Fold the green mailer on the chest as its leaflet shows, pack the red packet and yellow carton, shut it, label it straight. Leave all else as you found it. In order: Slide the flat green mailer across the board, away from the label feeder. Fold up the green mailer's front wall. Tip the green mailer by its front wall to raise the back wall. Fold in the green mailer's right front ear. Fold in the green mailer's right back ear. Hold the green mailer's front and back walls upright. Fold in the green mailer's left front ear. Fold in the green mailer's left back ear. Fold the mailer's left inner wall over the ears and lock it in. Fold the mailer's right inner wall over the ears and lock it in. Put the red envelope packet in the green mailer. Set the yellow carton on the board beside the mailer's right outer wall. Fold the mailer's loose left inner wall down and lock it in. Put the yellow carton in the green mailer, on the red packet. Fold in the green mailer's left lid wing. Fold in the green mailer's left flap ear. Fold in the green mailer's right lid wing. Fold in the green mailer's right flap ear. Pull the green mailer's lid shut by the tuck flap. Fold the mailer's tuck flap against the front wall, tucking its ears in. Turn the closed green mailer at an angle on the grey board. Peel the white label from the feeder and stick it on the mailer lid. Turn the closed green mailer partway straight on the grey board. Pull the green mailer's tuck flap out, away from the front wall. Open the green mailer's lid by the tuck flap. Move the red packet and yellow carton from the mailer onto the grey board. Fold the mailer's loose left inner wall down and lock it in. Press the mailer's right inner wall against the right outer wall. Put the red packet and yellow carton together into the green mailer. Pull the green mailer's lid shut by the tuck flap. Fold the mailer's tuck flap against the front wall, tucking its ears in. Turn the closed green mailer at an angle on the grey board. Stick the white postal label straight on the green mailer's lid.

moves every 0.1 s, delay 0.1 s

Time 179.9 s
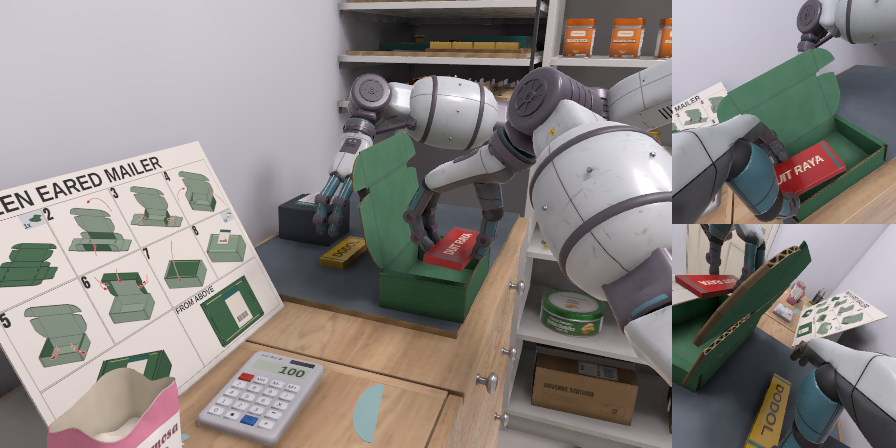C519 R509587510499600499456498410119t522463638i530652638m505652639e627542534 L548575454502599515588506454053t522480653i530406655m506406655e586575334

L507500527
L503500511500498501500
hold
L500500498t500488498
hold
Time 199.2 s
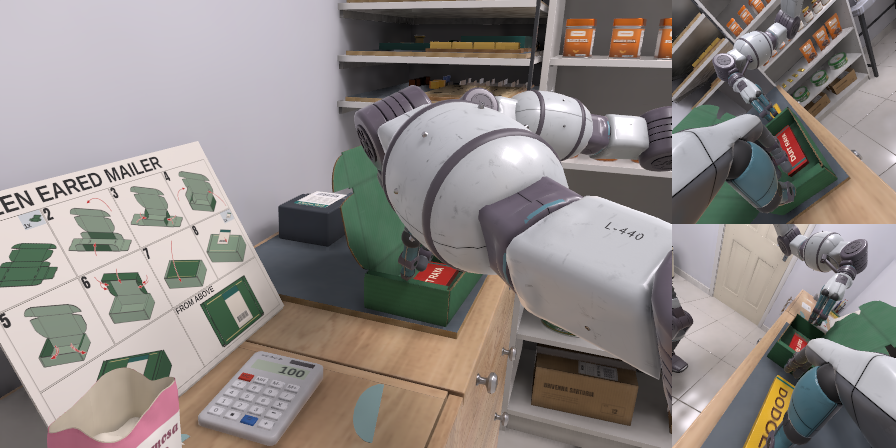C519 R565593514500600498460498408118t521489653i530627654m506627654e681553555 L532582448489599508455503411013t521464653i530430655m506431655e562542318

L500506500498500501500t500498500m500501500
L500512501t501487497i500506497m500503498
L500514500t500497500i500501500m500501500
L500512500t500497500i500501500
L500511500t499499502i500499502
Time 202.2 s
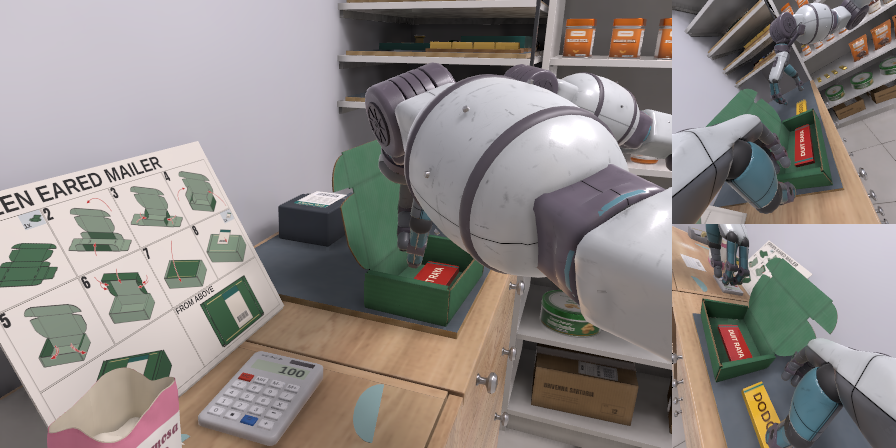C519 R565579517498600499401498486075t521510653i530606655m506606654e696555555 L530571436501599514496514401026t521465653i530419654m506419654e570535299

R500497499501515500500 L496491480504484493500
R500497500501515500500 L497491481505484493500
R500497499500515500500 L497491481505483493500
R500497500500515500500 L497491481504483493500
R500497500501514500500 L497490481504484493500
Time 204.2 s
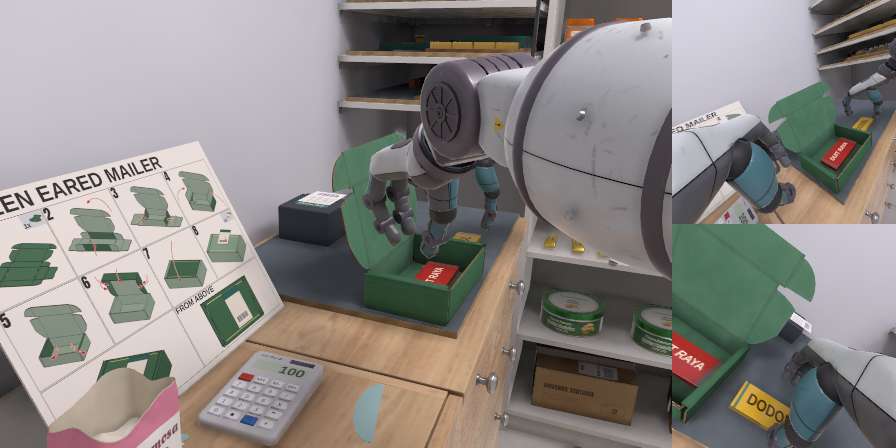C519 R565591519499600501410499543075t521510653i530606655m506606654e694568544 L527559415513593534561520423026t521465653i530419654m506419654e586517273

R500521500
R500520500
R500513500
hold
hold
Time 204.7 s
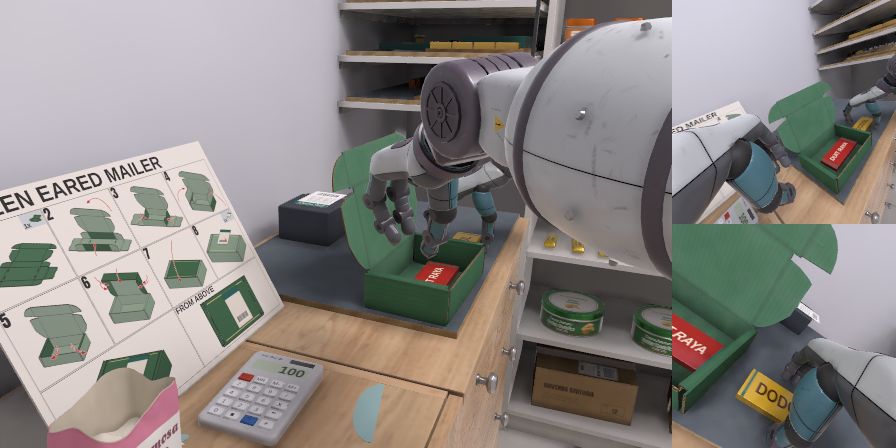C519 R565600519499600501410499543075t521510653i530606655m506606654e697570542 L527559415513593534561520423026t521465653i530419654m506419654e586516273

Rt500503500i500497500m500497500
Rt500507500i500493500m500493500
Rt500510500i500490500m500490500
Rt500512500i500489500m500489500
Rt500511500i500489500m500489500
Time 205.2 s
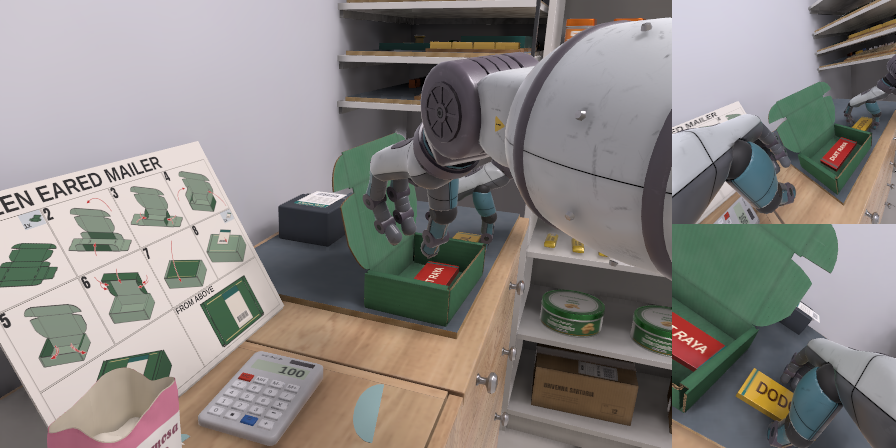C519 R565600519499600501410499543058t521517653i530596655m506596654e697570542 L527559415513593534561520423026t521465653i530419654m506419654e586517273

Rt500510500i500489500m500489500
Rt500510500i500489500m500489500
Rt500501500i500500499m500501500
Rt501506499i500499499m500501499
Rt501511498i500496498m500500498
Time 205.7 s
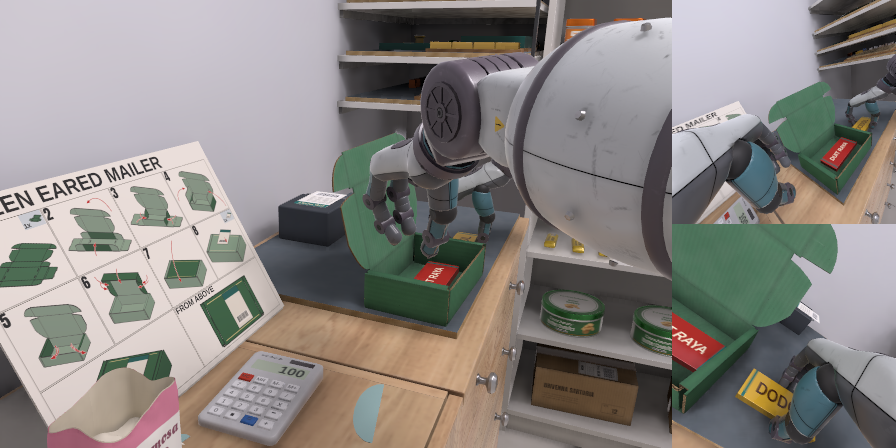C519 R565600519499600501410499543048t521521654i530589654m506589655e697570542 L527560415513593534561520423026t521465653i530419654m506419654e586517273

Ri500494499
Rt501513498i500491499m500494499
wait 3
Rm500496499
hold
hold
R500485500
R500469500
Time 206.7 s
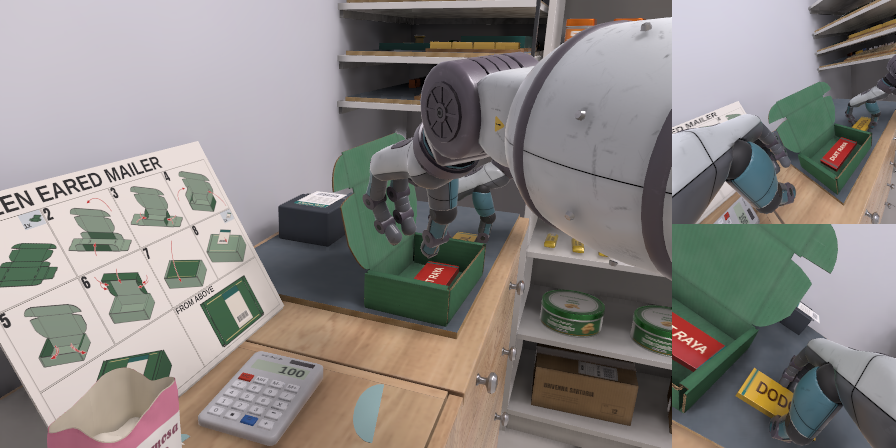C519 R565598519499600501410499543045t521522653i530588655m506588654e696570542 L527560415513593534561520423026t521465653i530419654m506419654e586517273

R499457500e487488510
R499460496e484490508
R493468478501501501500e475500498
R487479458501501502500e466511485
R482484446502501503500e460515477
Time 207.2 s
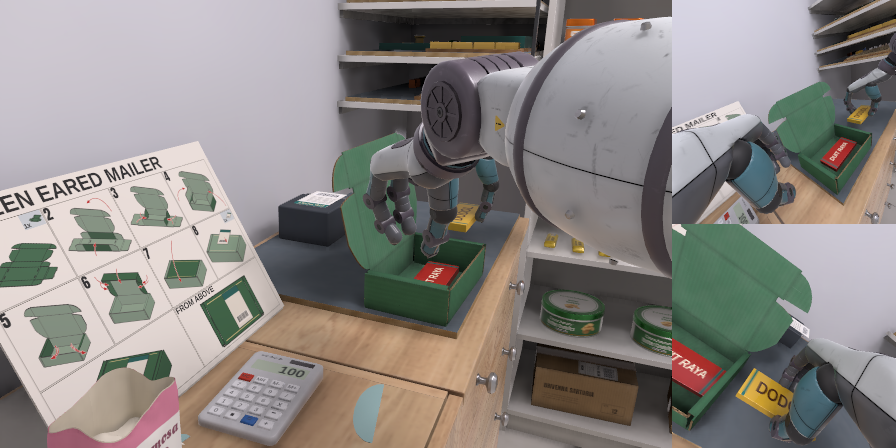C519 R563581511497600502410496544045t521522653i530588655m506588654e686569542 L527560415514593534561520423026t521465653i530419654m506419654e586517273

R481485446502500503500
R480492450501500502500
R478501456501500501500
R476505459501500501500
R476505459501500502500e469508474
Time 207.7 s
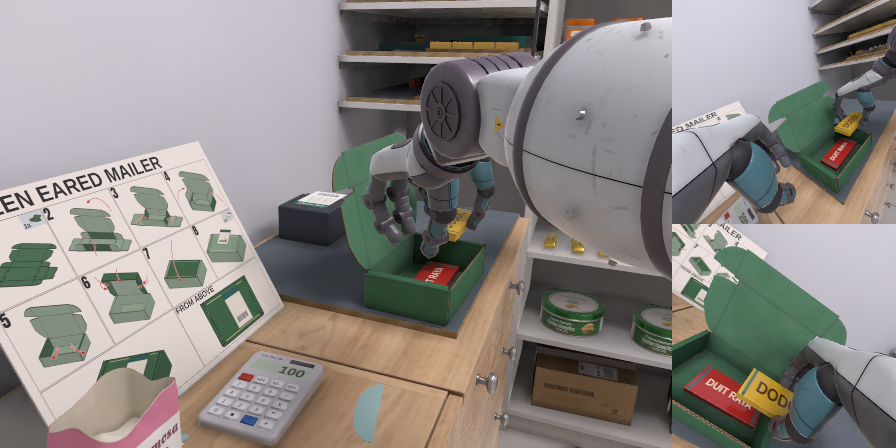C519 R552578487493600504411492544045t521522653i530588655m506588654e667575528 L527559415513593534561520423026t521465653i530419654m506419654e586517273

R476505459e470506474
R478505462500500502500e473505475
R486503475
R495501490500500501500
hold
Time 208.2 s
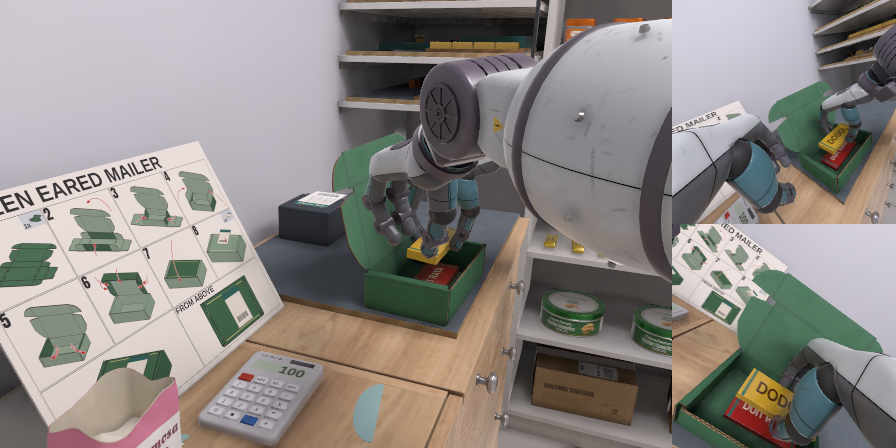C519 R543580472492600505411490545045t521522653i530588655m506588654e656577518 L526560414514593534561520423026t521465653i530419654m506419654e586517273

hold
hold
R500500500
R499510500
R497528501500501500500
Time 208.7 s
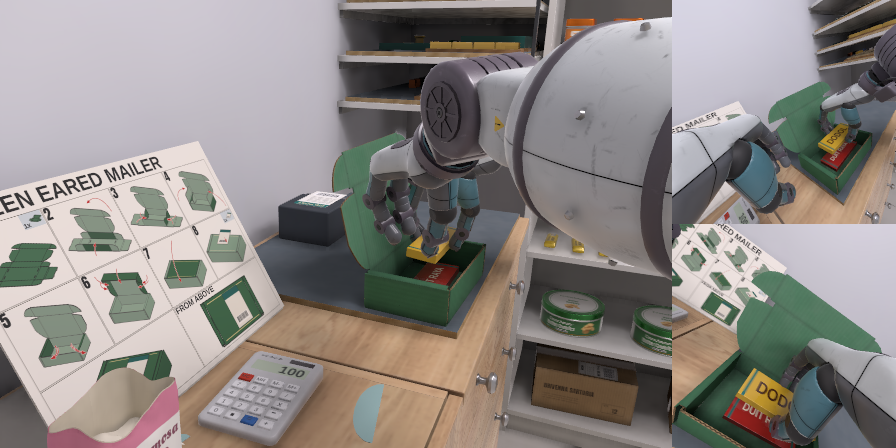C519 R543581472491599505411490545045t521522653i530588655m506588654e657578518 L526559415513593535561520423026t521465653i530419654m506419654e586516273

R498538501
R499535500500501500500e514507497
R500522500t500506499i500496499m500498499e509503500
R500511500t500501500i500499500m500499500
Rt500499500i500501500m500501500
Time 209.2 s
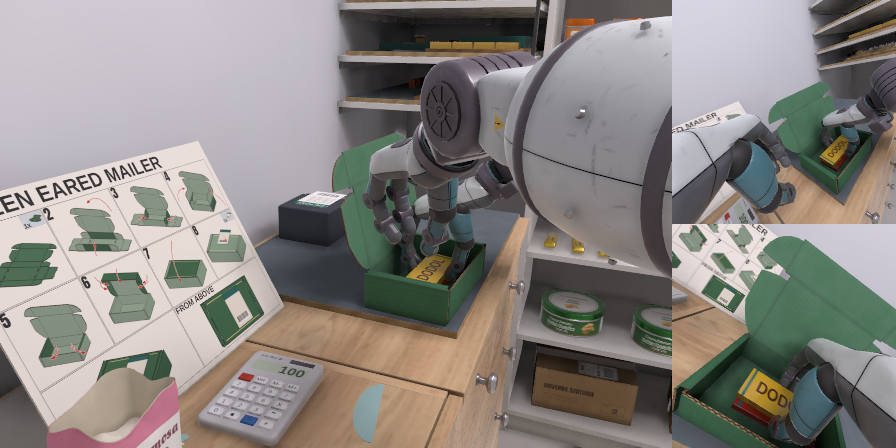C519 R542595472491600505412490546046t521521653i530588655m506588654e662581517 L527560415513593534561520423026t521465653i530419654m506419654e586516273

Ri500501500
Rt500499500i500501500m500502500
Ri500501500
Rt500496500i500504500m500505500
Ri500504500m500506500
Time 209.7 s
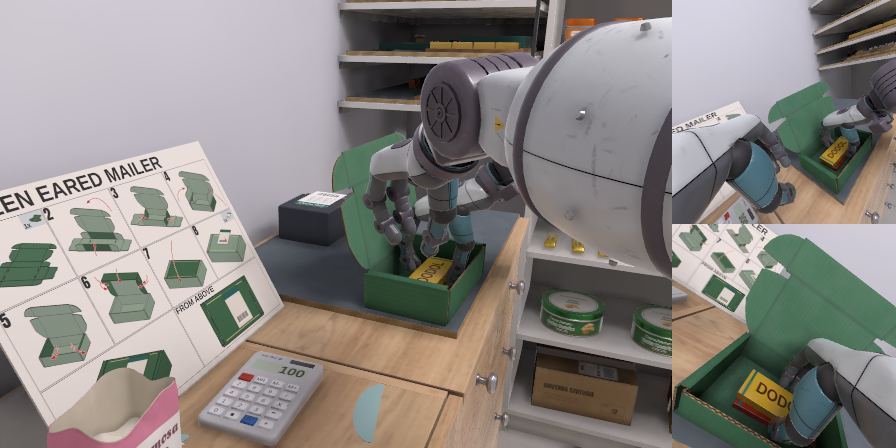C519 R542595472491599505412490546051t521519653i530591655m506591655e663581517 L527560415513593534561520423026t521465653i530419654m506419654e586516273

Rt500498500
R500500500t500501500m500503500
hold
hold
R500486500
R501474499
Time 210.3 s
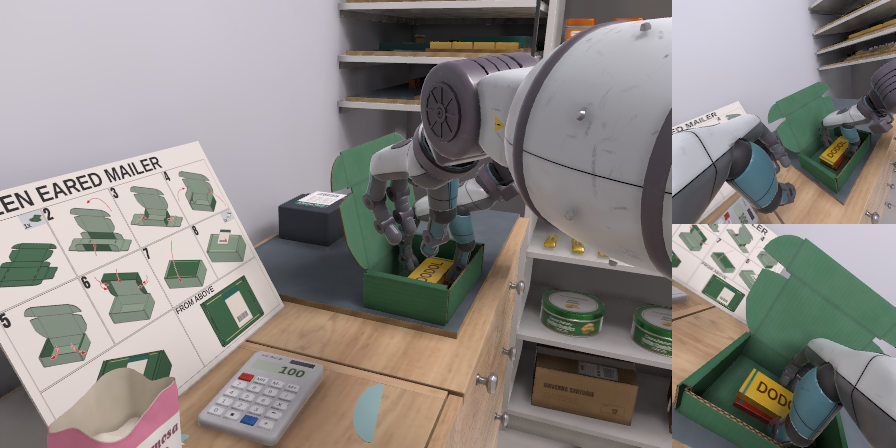C519 R542595472491599505412490546056t521518653i530594655m506595655e662581517 L527560415513593534561520423026t521465653i530419654m506419654e586517273

R500477499t500501500i500502500
hold
R500500500t500502500
hold
hold
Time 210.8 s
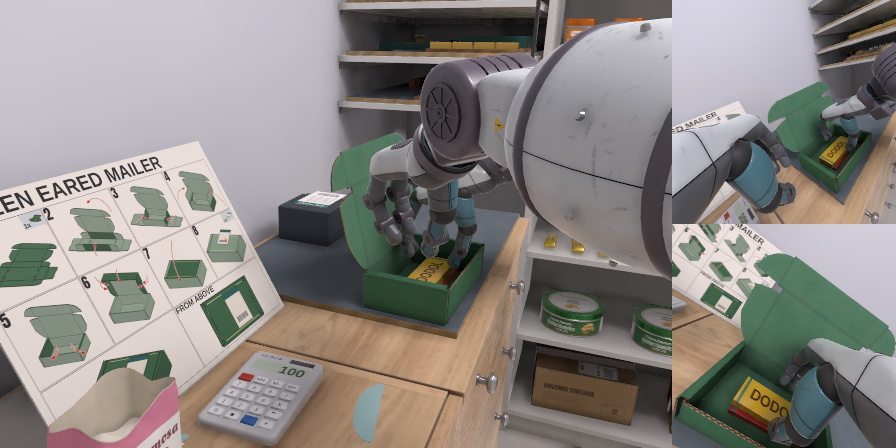C519 R543588472491599505412490546055t521520653i530595655m506596655e660580517 L527560415513593534561520423026t521465653i530419654m506419654e586516273

hold
R499500501
R498500502 L498500502 B498501500
R497500505 L496500505 B495503500
R495500507 L495500508 B492504501
R494499509 L494500509 B490505501
R493499511 L493500510 B488506501
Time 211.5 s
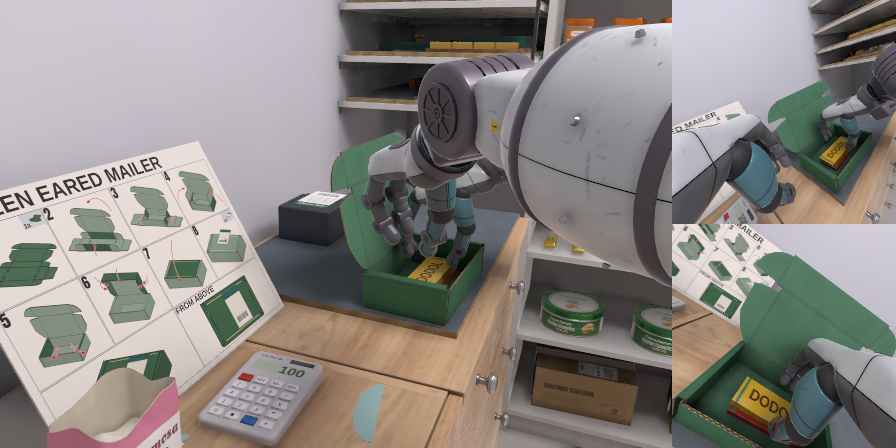C519 R542588472492600505412490546055t521520653i530595655m506596655e661579515 L526560415514593534561520423026t521465653i530419654m506419654e586520273

R492499513 L491500512 B487507500
R491500513e497494507 L490499513 B486507501
R491500513 L490500514 B486507501
R491500513 L491500514 B486506501
R492499513500501500500 L492500512 B487506501
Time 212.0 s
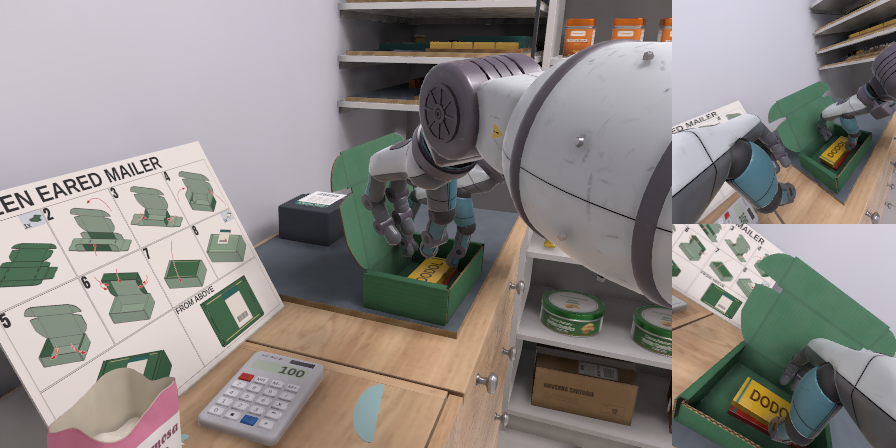C519 R542588472491599505411490545055t521520653i530595655m506596655e664576512 L526560415514593535561520423026t521465653i530419654m506419654e586527274

R493500512 L493500511 B488506501
R494500510 L493499509 B490505501
R495500507 L494501507 B493504500
R497500505 L496500505 B496502500
R498501503
